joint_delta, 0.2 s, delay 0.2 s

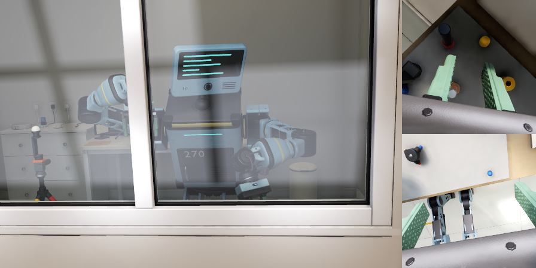R joints 150 45 -81 105 -61 111 -112, 432 -214 362, 0 0 -100, 0 -100 0, 110. L joints 118 35 -90 90 53 -88 88, 658 248 106, 45 32 -83, 53 -85 -4, 34. Torso joints 328. Base. Camera 2051 221 643, -98 -12 -17, -11 99 -4

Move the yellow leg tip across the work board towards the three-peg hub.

R485602501514468533408500 L453408470350394556575500 B500500500
